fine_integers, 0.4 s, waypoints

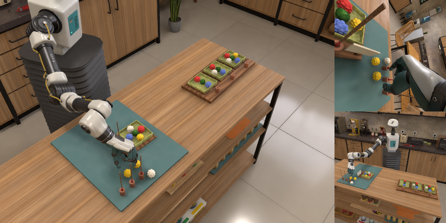R 630 -568 80, 20 -37 -91, 87 48 0, 28, tips 15 17 124, 15 76 125, 7 43 74, -10 40 66, -21 39 59. Base. Camera 1028 -1195 1095, -24 66 -71, 94 34 0
63019,-56781,7995,13959,23709,-3142,2751,1502,1713,12418,1525,7600,12503,652,4328,7379,-971,4041,6586,-2116,3874,5925,0,0,0

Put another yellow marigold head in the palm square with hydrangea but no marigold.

63008,-56787,6433,13949,23697,-3148,2809,1511,1661,12422,1527,7603,12501,653,4329,7389,-978,4053,6560,-2086,3875,5925,10,25,-1
